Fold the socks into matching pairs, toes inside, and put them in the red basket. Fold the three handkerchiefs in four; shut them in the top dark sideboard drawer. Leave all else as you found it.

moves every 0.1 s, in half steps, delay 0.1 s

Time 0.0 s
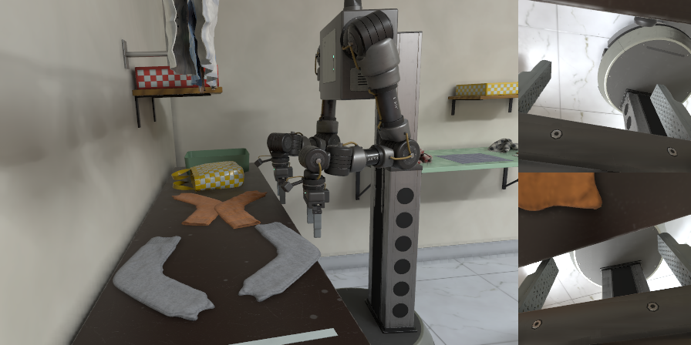C512 R518601583500600500497500600110e571558639 L539605509500600500497500600110e611552536

hold
E503490
E509465
E517433
E524409
E526403
E521419
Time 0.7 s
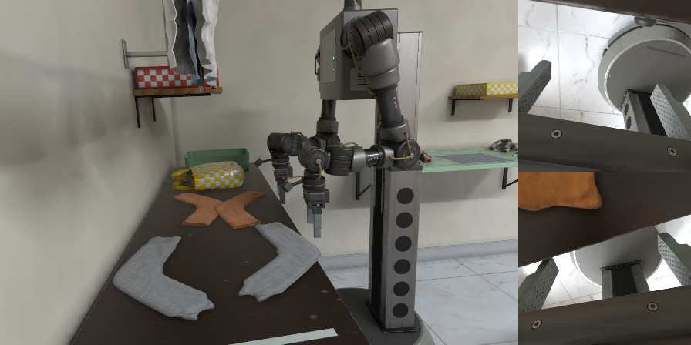C512 R518601583500600500497500600110e571558639 L539605509500600500497500600110e611552536

E513449
hold
hold
hold
hold
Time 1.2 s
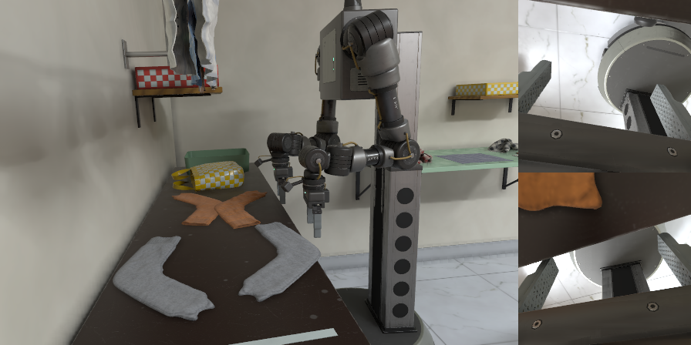C512 R518601583500600500497500600110e571558639 L539605509500600500497500600110e611552536

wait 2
E496501
E477503
E446506
E411510
E385513
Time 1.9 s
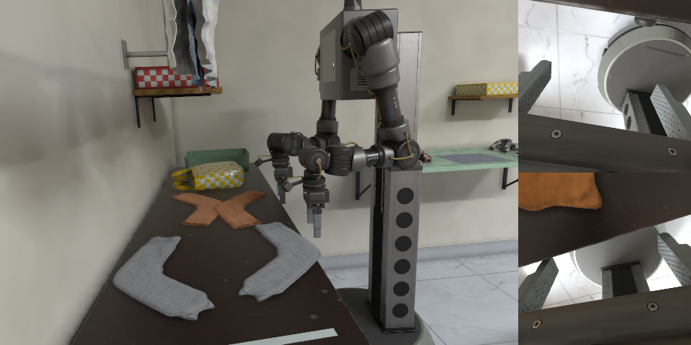C512 R518601583500600500497500600110e571558639 L539605509500600500497500600110e611552536

E375514
E381513
E404510
E441506
hold
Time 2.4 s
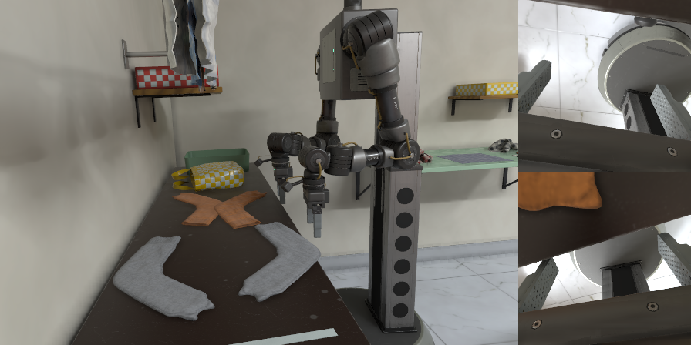C512 R518601583500600500497500600110e571558639 L539605509500600500497500600110e611552536

hold
hold
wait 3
E498500
E483499
E455496
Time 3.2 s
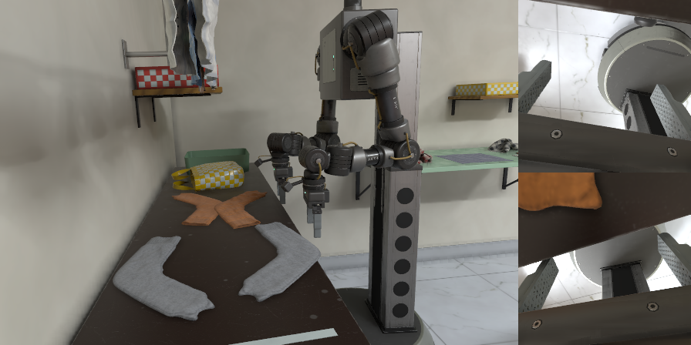C512 R518601583500600500497500600110e571558639 L539605509500600500497500600110e611552536

E420493
E389490
E369488
E363488
E371488
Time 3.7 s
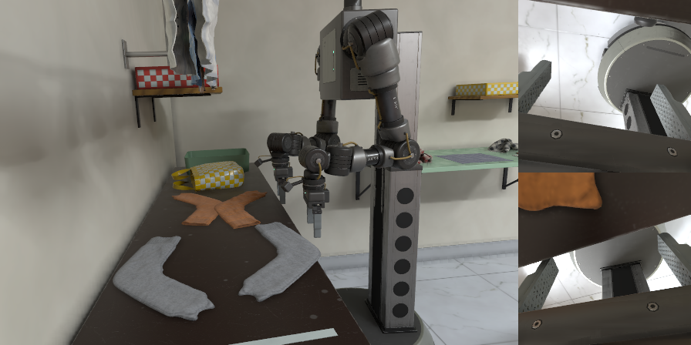C512 R518601583500600500497500600110e571558639 L539605509500600500497500600110e611552536

E393490
E428493
hold
hold
hold
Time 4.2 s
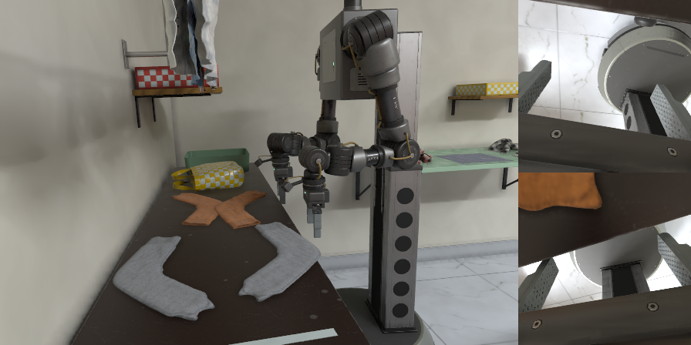C512 R518601583500600500497500600110e571558639 L539605509500600500497500600110e611552536

hold
hold
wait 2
E507500
E525500
E551499
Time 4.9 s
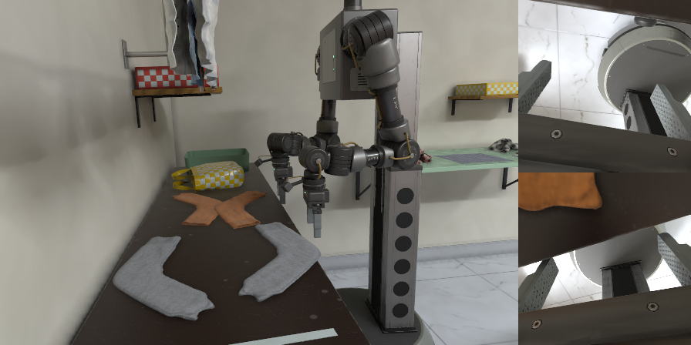C512 R518601583500600500497500600110e571558639 L539605509500600500497500600110e611552536

E581499
E609498
E633498
E652497
E664497
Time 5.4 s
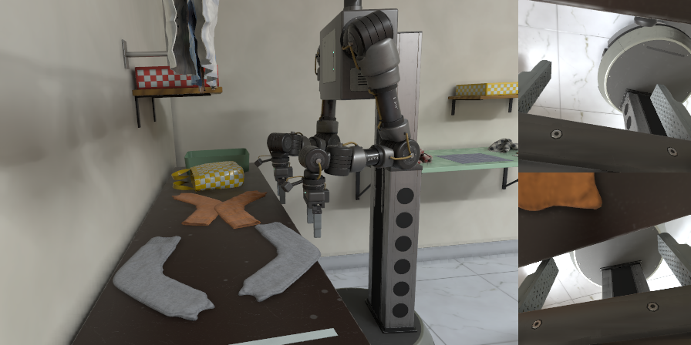C512 R518601583500600500497500600110e571558639 L539605509500600500497500600110e611552536

E668497
E666497
E657497
E640497
E617497
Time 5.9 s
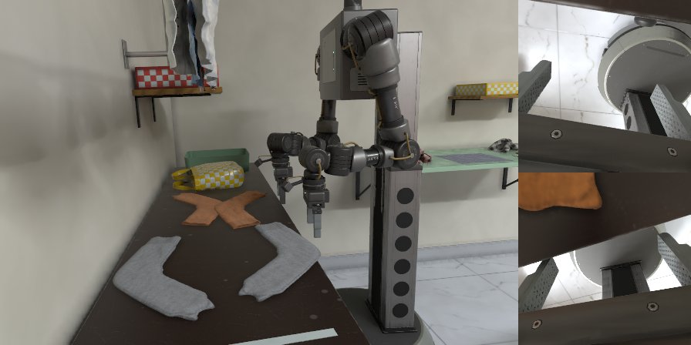C512 R518601583500600500497500600110e571558639 L539605509500600500497500600110e611552536

E589498
E557499
hold
hold
hold
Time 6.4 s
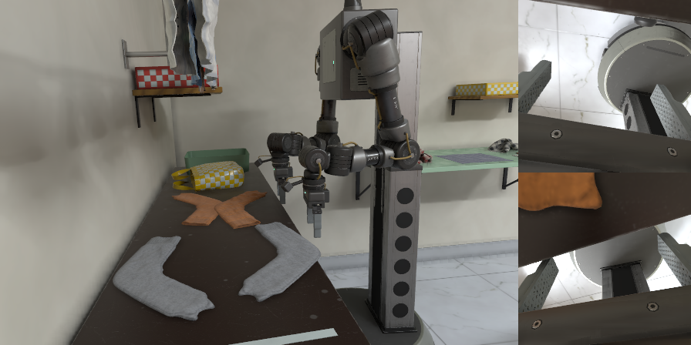C512 R518601583500600500497500600110e571558639 L539605509500600500497500600110e611552536

hold
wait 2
R500500500500500500460 L500500500500500500460
R498496501498502501460 L497496500498506501460
R498492501500504503460 L493492498498514504460
R497488503500508506460 L490486498497522505460
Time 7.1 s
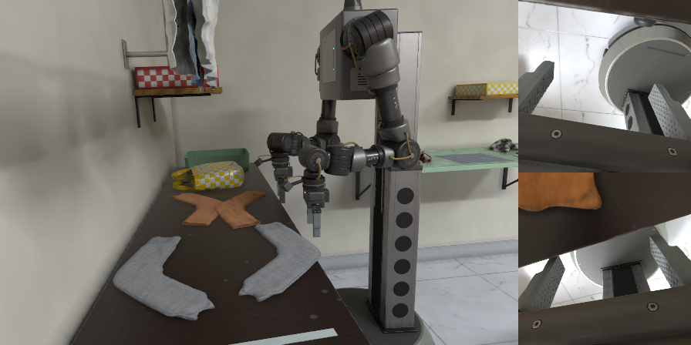C512 R518601583500600500498500600087e571558639 L538604509499600499500501600098e611552536

R495486504498510507465 L487484498497526508460e505500496
R494484505497512508500 L485482497495530510469e510500487
R494482505498512507500 L485482497495532510500e508498494
R493482504498512507500 L486480496497532508500e503498503
R493484504498510507500 L487482498497532508500e499498511
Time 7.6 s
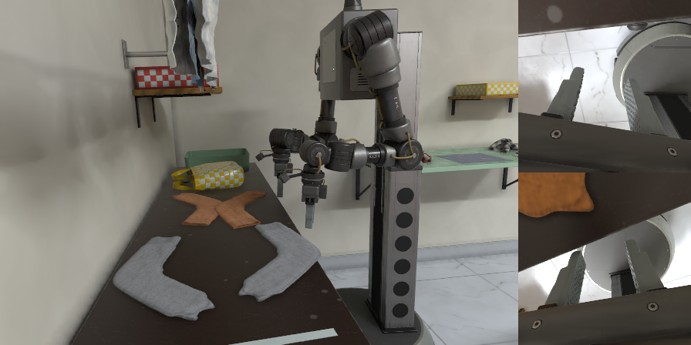C512 R517596584493600498508502600045e569558643 L535600508491600497527505596045e612552535

R494486505499510508500 L486482499495530510500e502498506
R492484506498512510500 L486482499495530510500e507498496
R490482506497512508500 L487482498495530510500e509498492
R492484506498512507500 L489484499497532508500e507498496
R494484505498512507500 L492484499495532507500e504498505
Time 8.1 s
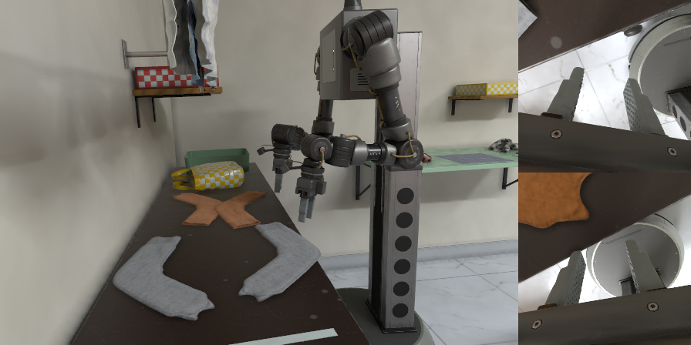C512 R515593585486599498518505598045e567558648 L532595507483598497550511586045e613552535

R492486506497512508500 L490482498494532508500e504498502
R491486505495514507500 L492484499492530506500e508500485
R491486505495516507500 L492484499491530505500
R491484505495518507500 L493484498490532503500
R492486507495518507500 L493484498490532503500
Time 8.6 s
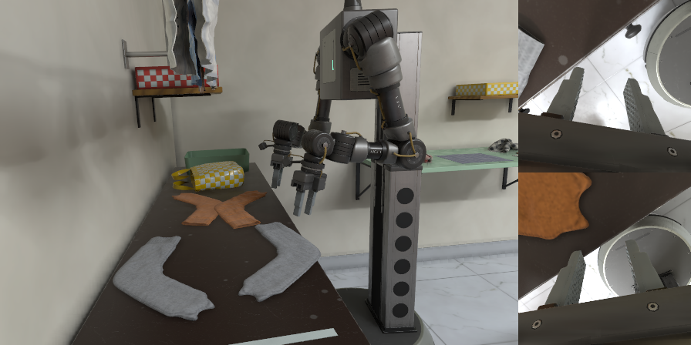C512 R513589587480598497528509596045e564558651 L530591507477597496569519570045e615552534

R492486506492516506500 L492484499491530502500
R491486508492516506500 L492484499491530505500
R491486508494518508500 L492484499491532505500
R491486505495518507500 L494486500490532503500
R490486506495518507500 L494486500490530503500
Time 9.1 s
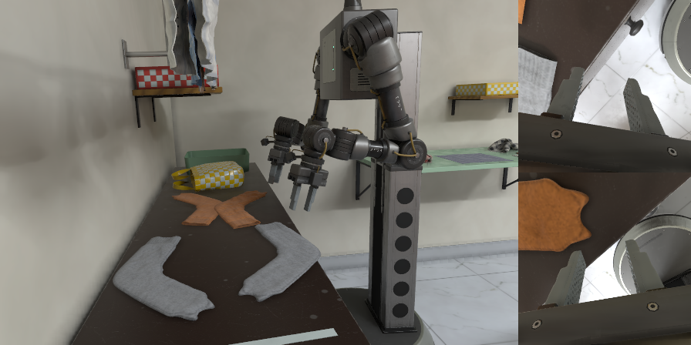C512 R511585588472596495543517589045e559556657 L528587507473596495585527545045e615552533

R490488506494518505500 L496486498490530503500
R491488508494518508500 L494484500490532503500
R491488508494516508500 L494484500490532503500
R489486509495516507500 L494486500493532504500
R489488509494516505500 L494488500493530504500
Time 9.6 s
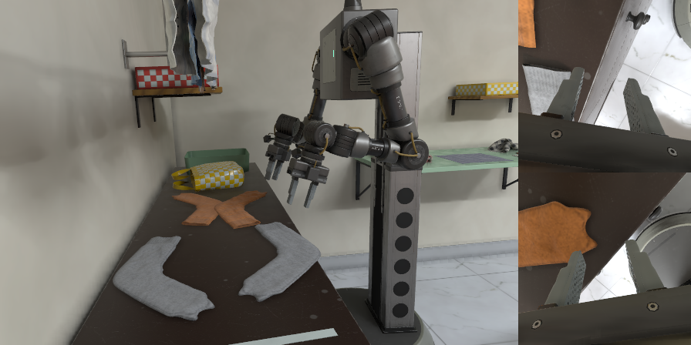C512 R509583590467594495553523581045e555555661 L526584507469595495593532520045e615552531

R492490506494514505500 L497490500493524504500
R494494505495512504500 L499492498493518501500
L500494500496510501500
R498498501
hold
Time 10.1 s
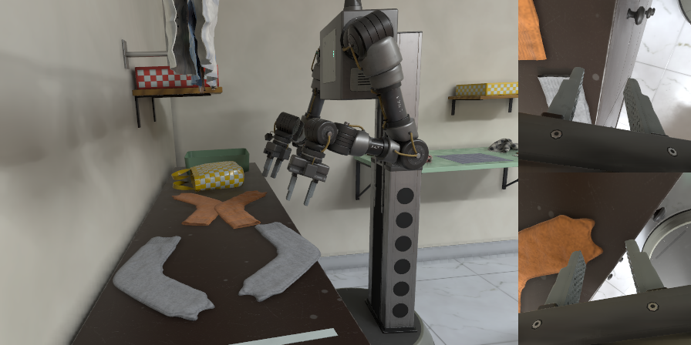C512 R507581591463593495560528575045e552554664 L526582507466594495594534504045e615552531

hold
hold
B501500505
B504500518
R499500498 B509500537
R497500497 L500502497 B513501553
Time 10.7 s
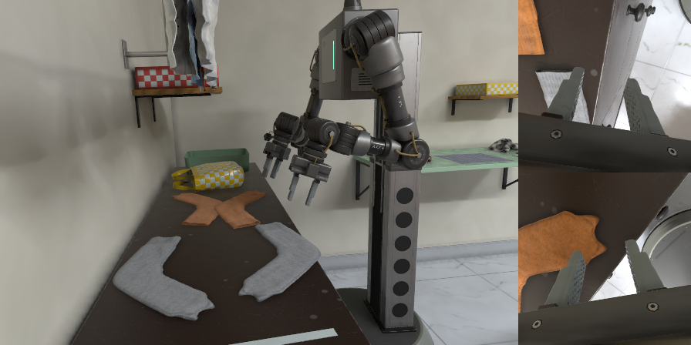C512 R505581587463593493556528578045e546554661 L528582503466594493594534508045e617552532

B515501560
B514501557
R502500499 B511501547
B507500532
L501498502 B503500513
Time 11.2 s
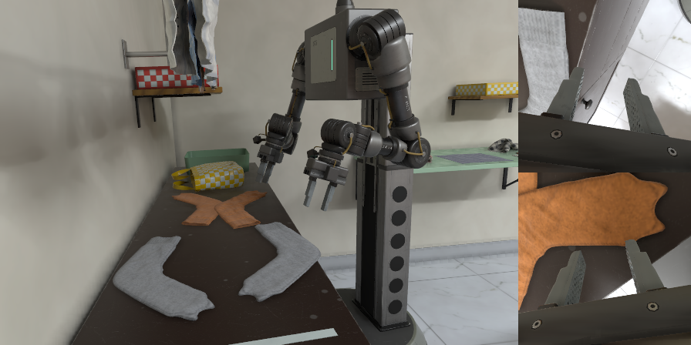C512 R500581568465593487540527587045e527554649 L538582491468594488590534526045e620552536

R502500504 L499498503
hold
hold
hold
hold
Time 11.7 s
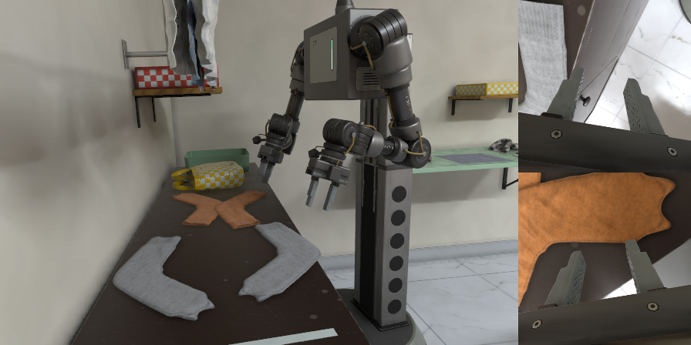C512 R500581568465593486540528587045e526554649 L538582491468594487590534526045e620552536

E490503
E466512
E432524
E402535
E384541
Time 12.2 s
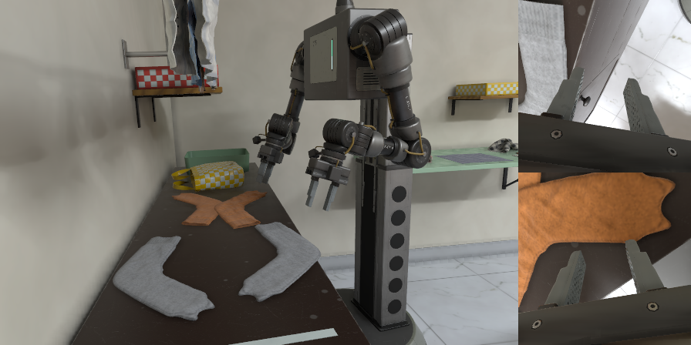C512 R500581568465593486540528587045e526554649 L538582491468594487590534526045e620552536

E385540
E405533
E438521
hold
hold
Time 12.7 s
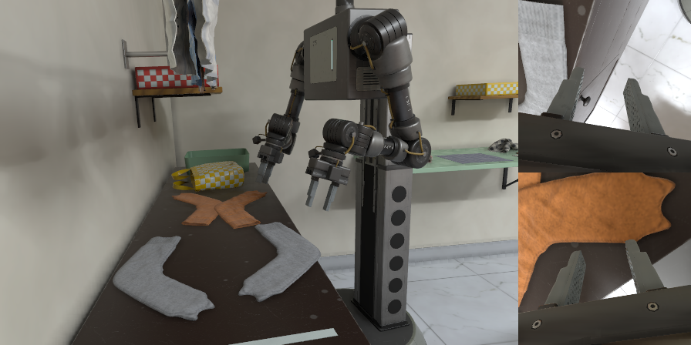C512 R500581568465593486540528587045e526554649 L538582491468594487590534526045e620552536

hold
hold
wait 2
R493498501500502500500 L485498504500502500500
R481496503 L466496507500506500500
R469494506501504498500 L442492512498510499500
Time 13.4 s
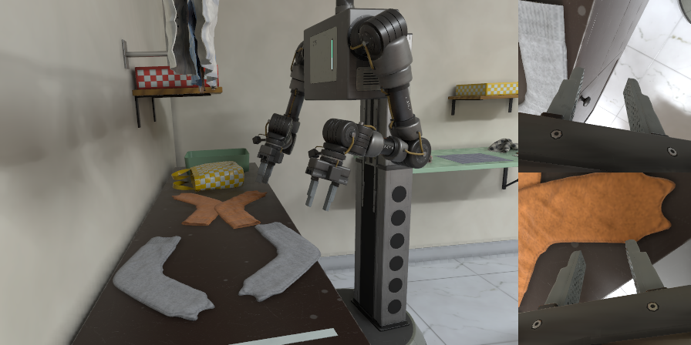C512 R499580568465593487541528587045e526554649 L537582491468594488591534525045e618553534

R460492507501506498500 L428490515498512499500
R457490508501508498500 L420488518498514499500
R456490507502508501500 L418488519498514499500
R457490510502508501500 L420488520498514499500
R455490509502506501500 L420488518500514500500
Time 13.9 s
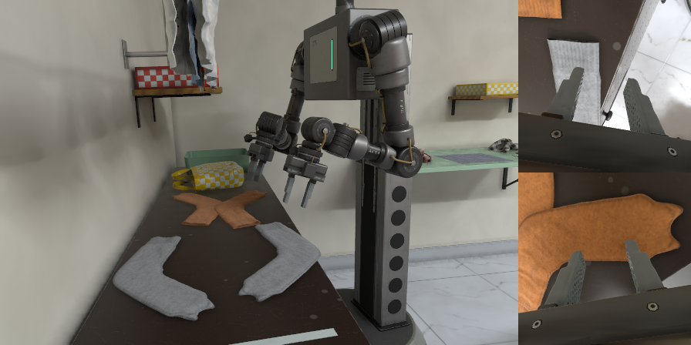C512 R489578570466593489546527585045e526554646 L519579495468594489593534515045e603557522

R456490507500506500500 L420488520500516500500
R456490507500506500500 L418488519499516502500
R457490508501508498500 L418488519497514501500
R457490508503508499500 L420490518498514499500
R457490508502508501500 L420488518498514499500
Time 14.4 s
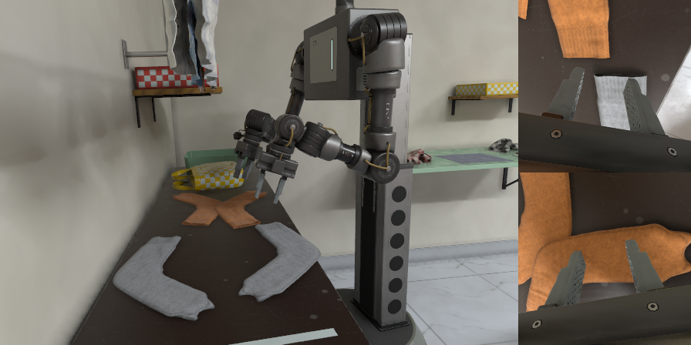C512 R478576572466594492551525582045e524553643 L499576500467594492594534503045e583558518

R455492509500506500500 L420488518500514500500
R457490510500506500500 L420488520499514502500
R459490509501506498500 L422488519497514501500
R465492506502506501500 L437490514498512499500
R474494504502504501500 L452492510500508500500
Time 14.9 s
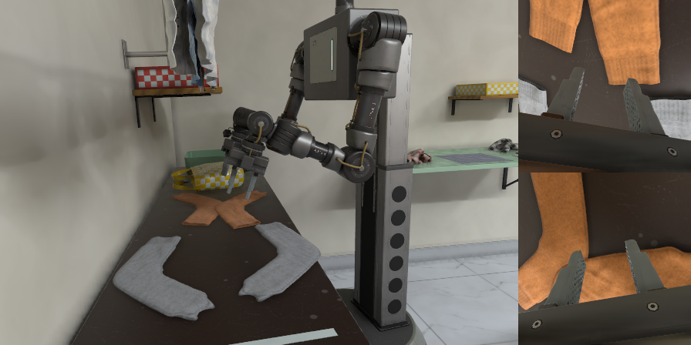C512 R468574574466594495555524580045e521552639 L479574504466594494594533491045e565555516

R486496503 L475496507500504500500
R497498501500502500500
hold
hold
R500500500
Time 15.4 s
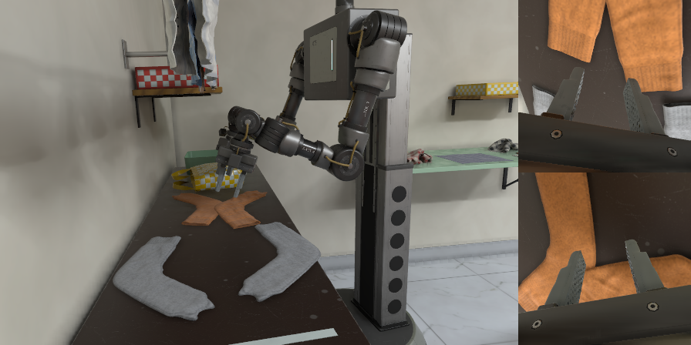C512 R465573574466594496557524579045e520552639 L474573505466594495594533488045e562555516

R500504500 L500506500
R500518500e503518499 L500518500e501518503
R500534500e503536499 L500534500e499536502
R500546500e501548498 L500546500e500548500
R498546499e500546500 L498546499e500546500
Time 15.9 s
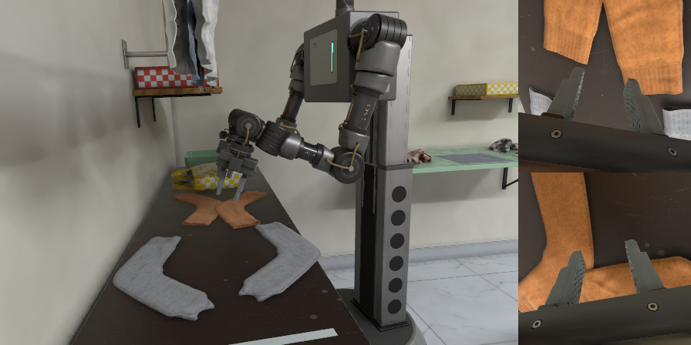C512 R465577574466594496557524579045e520555639 L475577505466594495594533488045e563558517

R500540500e498542499 L500538500e499542502
R502522501e498528499 L500522500e499528502
Re500510500 Le500510500
R500500500 L500500500
hold
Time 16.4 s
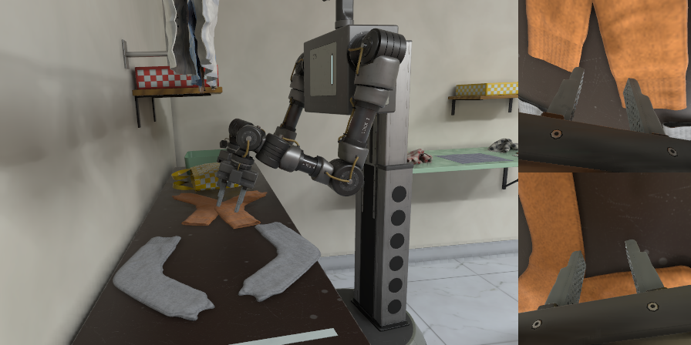C512 R465584574466594496557524579045e520563639 L474584505466594495594533488045e562566517

hold
hold
R487500501500500496500 L491502500501500498500
R470502498500500491500 L478502501501502494500
R450504496501502487500 L462504501501502487500
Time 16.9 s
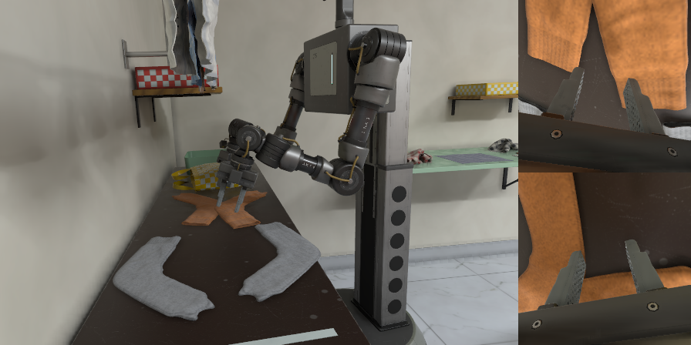C512 R464584574467594496557523579045e520563636 L473585505467594496594532488045e560565516

R435506494502504486500 L454506502503502484500
R428506495501504483500 L447506501503502482500
R427506497502504481500 L447506501502502481500
R429504498501504483500 L449506502501502483500
R428504495501504483500 L451508503503500484500
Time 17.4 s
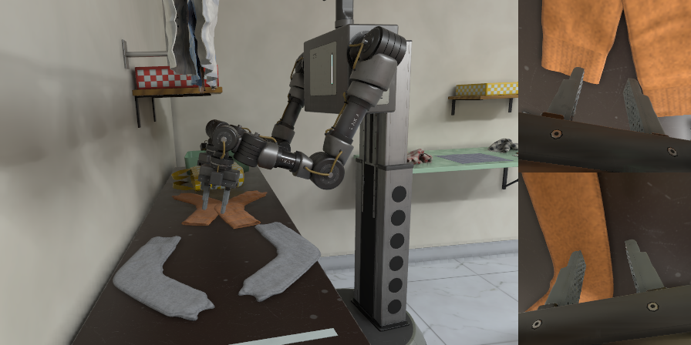C512 R449586573480598497562515577045e515559624 L463586505480598498597520487045e546559515

R428506495501504483500 L451508503503500484500
R427508497502502486500 L449508502502502486500
R427510497501502487500 L449508502501502487500
R429510498501502487500 L453508504501502487500
R442506497502502490500 L462508503501502487500
